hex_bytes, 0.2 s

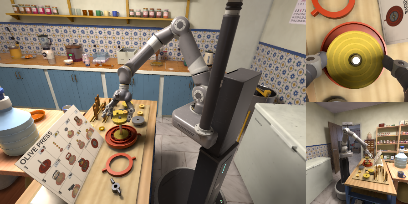R -190 565 798, -13 91 -40, -96 -3 26, 84, tips 0 -58 176, 30 95 176, 0 49 178, -30 94 176. Base. Camera 758, 1 49 87, 100 -3 0

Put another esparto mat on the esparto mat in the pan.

7377F59B38008008008BA800800800800800800800800800800800800800800800
